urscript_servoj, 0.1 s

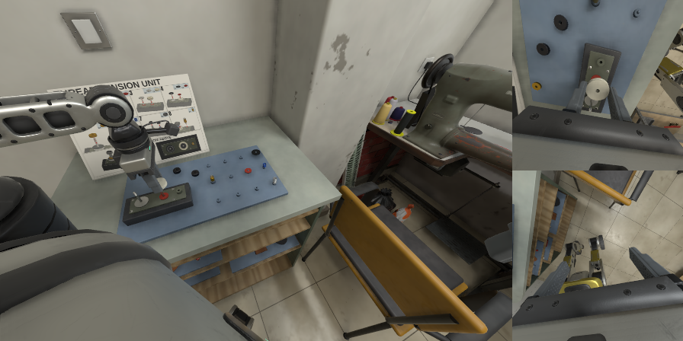R joints 131 57 -96 129 -55 98 -106, 282 -192 295, 0 0 -100, 0 -100 0, 110. L joints 80 110 -86 132 89 -84 -17, 241 421 115, 0 0 -100, -62 -78 0, 39. Torso joints 434. Base. Head 30 45. Camera 110 41 460, 61 35 -71, 50 -87 0
servoj([2.2831, 0.9889, -1.6728, 2.2552, -0.9531, 1.7056, -1.8528]) # right
rq_move(0) # right
servoj([1.3995, 1.9238, -1.4968, 2.2980, 1.5579, -1.4671, -0.2936]) # left
rq_move(165) # left
set_torso([0.434])
set_base([0.000, 0.000, 0.0000])
set_head([0.5213, 0.7831])

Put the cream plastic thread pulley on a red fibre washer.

servoj([2.2849, 0.9880, -1.6715, 2.2532, -0.9513, 1.7074, -1.8532]) # right
servoj([1.3818, 1.9475, -1.4909, 2.2941, 1.5598, -1.4533, -0.3207]) # left
rq_move(193) # left
set_torso([0.433])
set_base([0.000, 0.000, 0.0003])
